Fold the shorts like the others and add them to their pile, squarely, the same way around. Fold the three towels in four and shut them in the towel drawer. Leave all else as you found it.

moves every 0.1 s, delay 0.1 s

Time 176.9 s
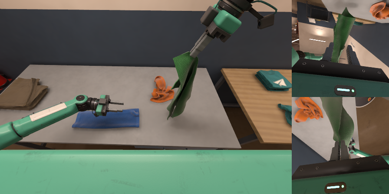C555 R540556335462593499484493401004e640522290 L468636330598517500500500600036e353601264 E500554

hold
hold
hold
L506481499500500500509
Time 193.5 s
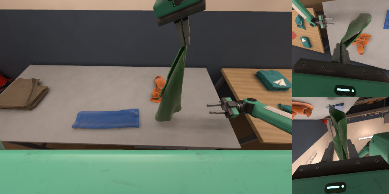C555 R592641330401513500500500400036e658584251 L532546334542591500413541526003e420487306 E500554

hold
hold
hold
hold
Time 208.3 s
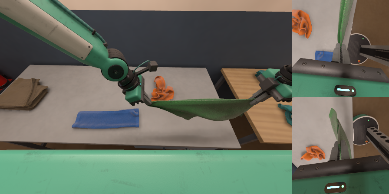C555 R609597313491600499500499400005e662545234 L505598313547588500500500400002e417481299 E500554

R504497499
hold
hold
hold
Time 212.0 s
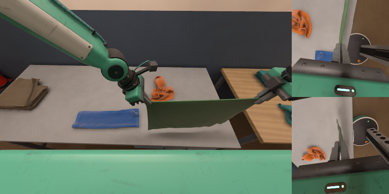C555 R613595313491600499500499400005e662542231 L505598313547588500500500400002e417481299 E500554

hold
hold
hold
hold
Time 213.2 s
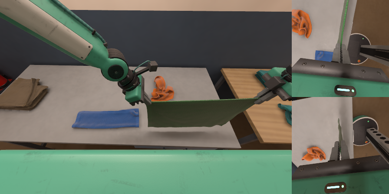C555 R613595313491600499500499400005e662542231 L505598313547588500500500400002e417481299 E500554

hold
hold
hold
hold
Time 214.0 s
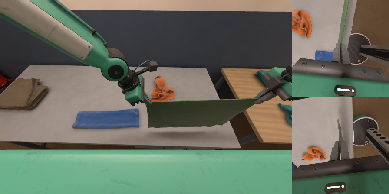C555 R613595313491600499500499400005e662542231 L505598313547588500500500400002e417481299 E500554

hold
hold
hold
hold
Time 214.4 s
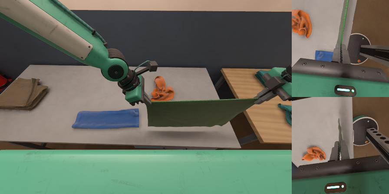C555 R613595313491600499500499400005e662542231 L505598313547588500500500400002e417481299 E500554

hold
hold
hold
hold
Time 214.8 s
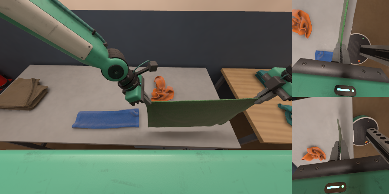C555 R613595313491600499500499400005e662542231 L505598313547588500500500400002e417481299 E500554

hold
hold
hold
R499499499501500500490
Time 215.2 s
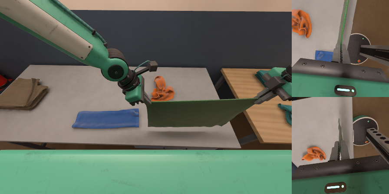C555 R613595313491600499500499400005e662542231 L505598313547588500500500400002e417481299 E500554

hold
hold
R499500498
R497508499
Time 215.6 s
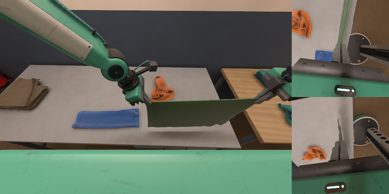C555 R613595313491600500500500400003e661541231 L505598313547588500500500400002e417481299 E500554

R495516499
R496512499
R498504498
hold
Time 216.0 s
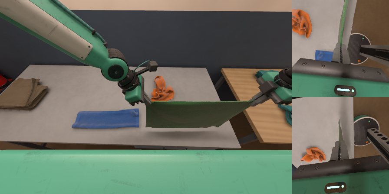C555 R612600313491600500500500400003e662542232 L504598313547588500500500400002e417481299 E500554

hold
hold
hold
hold
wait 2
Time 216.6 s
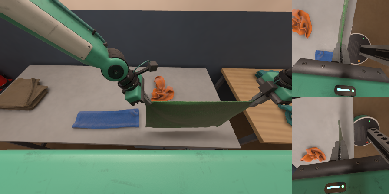C555 R612600313491600500500500400003e662542231 L505598313547588500500500400002e417481299 E500554

R499504492e499497495 L499504492
R499509485 L499510485
R500512483 L499513483
R500513484 L499513485
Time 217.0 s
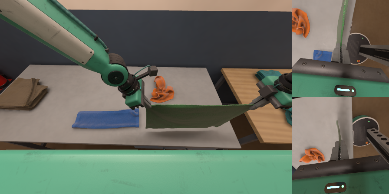C555 R612604308491600500500500400003e660537227 L505602308547588500500500400002e423479299 E500554

R499514487 L498515487
R499515489 L498516490
R499517491 L498517491
R499517493 L498518493
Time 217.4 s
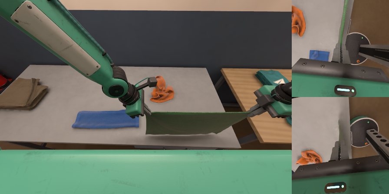C555 R612610304491600500500500400003e659534225 L505608304547588500500500400002e431479299 E500554

R499516497 L498517497
R499515502 L499515502
R499514508 L499514508e507513515
R499513513 L498514513e500515517
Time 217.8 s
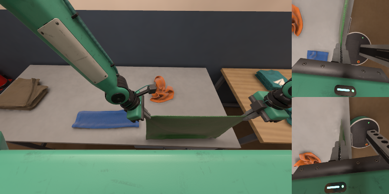C555 R612617305491600500500500400003e660535227 L504615304547588500500500400002e441481303 E500554

R499512516 L498513516e494517518
R499511517 L499512517e489519518
R499511516 L499511515e488519518
R499511514501500499500 L499510513e490517515
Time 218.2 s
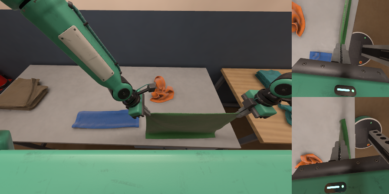C555 R612623311491600500500500400003e662544233 L505621311547588500500500400002e438488310 E500554

R499510514 L500505507
R499509514
R500505508
L499499499
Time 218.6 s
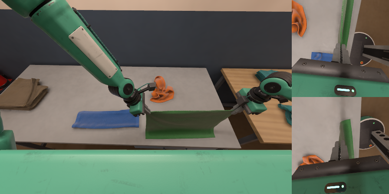C555 R612628318492600500500500400003e663553239 L505623314547588500500500400002e436492313 E500554

R499499499
hold
hold
hold
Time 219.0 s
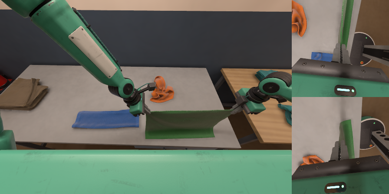C555 R612628318492600500500500400003e663554240 L505623314547588500500500400002e436492313 E500554

hold
hold
hold
hold
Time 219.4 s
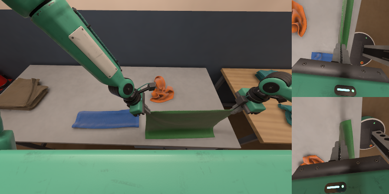C555 R612628318492600500500500400003e663554240 L505623314547588500500500400002e436492313 E500554

hold
hold
hold
hold
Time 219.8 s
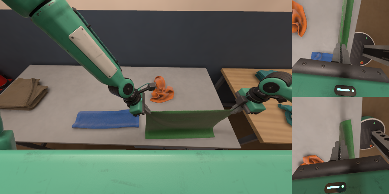C555 R612628318492600500500500400003e663554240 L505623314547588500500500400002e436492313 E500554

hold
hold
L498499499501502495500
L498499499503504490500
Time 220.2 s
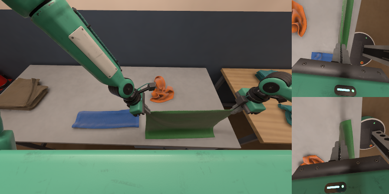C555 R612628318492600500500500400003e662554240 L505623315548588500499500400002e436492313 E500554

L497499499504504489500
L498500498503505489500e467523511
L500500498503505489500
R500499499500501500500 L500500499503504489500
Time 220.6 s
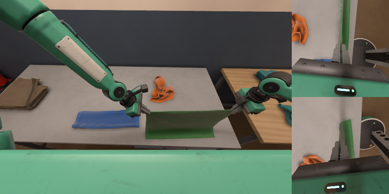C555 R612628318492600500500500400003e663554240 L505623314561579500493506400002e422501318 E500554

R500500500 L499502501503503492500
R499502503500500500500 L498506504
R499506506 L499510509
R499510509 L500513513
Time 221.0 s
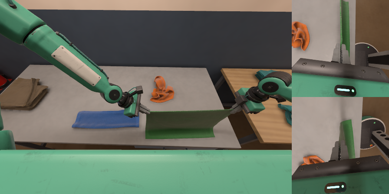C555 R612630320491600500500500400003e663556241 L505626317568573500490509401002e411512322 E500554

R499512512 L499515517
R498513514 L498517519
R498513514 L497517519
R498512514 L498515518
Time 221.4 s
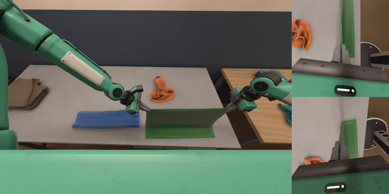C555 R612635325491600500500500400003e662562245 L505632324568573500490509401002e408519324 E500554

R499512514 L499513517
R500512515 L499512516
R499512516 L499512516500501499500
R499511517 L499512517
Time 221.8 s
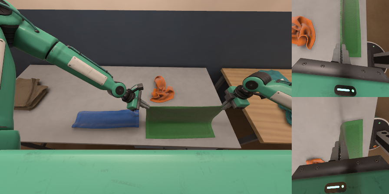C555 R612641333491600500500500400003e660573252 L505639333568573500490509401002e403531327 E500554

R499511517 L499512517
R499512517 L499512517
R499512517502500500500 L500511517502500500500
R499511518503500500500 L499511517503500500500
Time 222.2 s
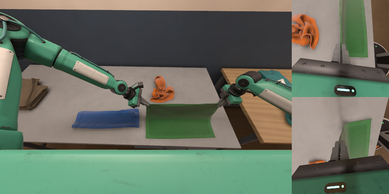C555 R612646339491600500500500400003e658579256 L505644340569573500490509401002e401538328 E500554

R499510518504500500500 L499511517504500500500
R499509517504500500500 L499510517504500500500
R499505510 L499506510503500500500
hold
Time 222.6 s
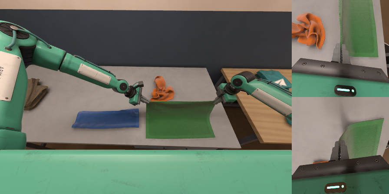C555 R612651347491599504500504400003e656585260 L505649347568573503489514402002e401545328 E500554

R499499499501500499500
hold
L499499499
hold
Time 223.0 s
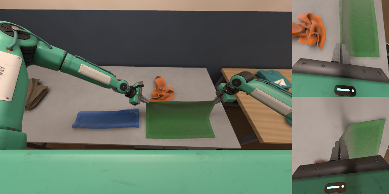C555 R612651347492600505500505400003e655586261 L505649347568573504490515402002e401545329 E500554

hold
hold
hold
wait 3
R500500491503500500500 L500501491503500500500
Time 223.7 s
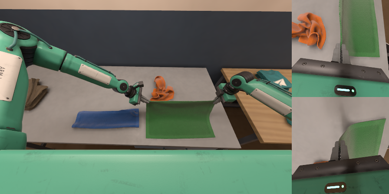C555 R612651347492600505500505400003e655586261 L505649347568573504490515402002e401545329 E500554

R500502484506500501500 L500503483506500500500
R500503480507500501500 L500504479508500500500
R500504481507500500500 L500504480508500500500
R500505482507500500500 L499506482507500500500e515497504
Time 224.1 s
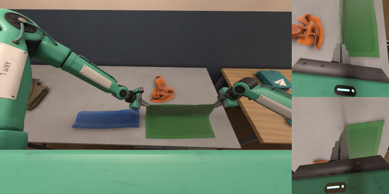C555 R612653341491599513500513401003e658580254 L505651341569572510490523403002e408539330 E500554

R499505483507500500500 L498507482506500500500e501510502
R498505483507500500500 L497507482506500500500e500512502
R498506483507500500500 L498507482507500500500e500514502
R499507483507500500500 L499508481506500500500e500517502
